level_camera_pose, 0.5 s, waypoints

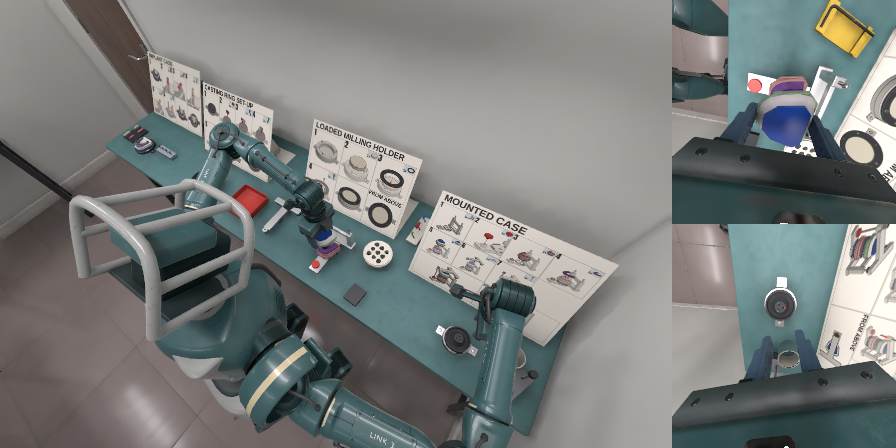R 265 782 189, 0 100 0, 32 0 95, 32. L -133 811 489, 1 100 1, 58 -1 81, 71. Base. Camera 947, -9 83 55, 99 11 0
R566696297500600500532500595032 L467703372501600501558499581071 B500500500

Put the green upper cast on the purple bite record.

R596695272500600499567500575032 L467703372501600501558499581057
